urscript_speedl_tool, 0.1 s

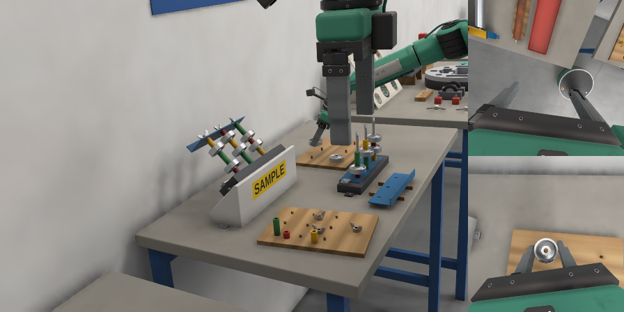R 231 548 1697, -45 88 14, 30 0 95, 47. L 121 158 557, 0 100 0, 43 0 90, 110. Base. Camera 611, -3 32 95, 99 10 0

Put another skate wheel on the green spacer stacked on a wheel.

speedl(in_tool([-0.005, -0.138, -0.208, -0.17, 0.03, 0.32]), a=5) # right
rq_move(170) # right
speedl(in_tool([0.000, 0.000, 0.000, 0.00, 0.00, 0.00]), a=5) # left
rq_move(0) # left
set_base([0.000, 0.000, 0.00])
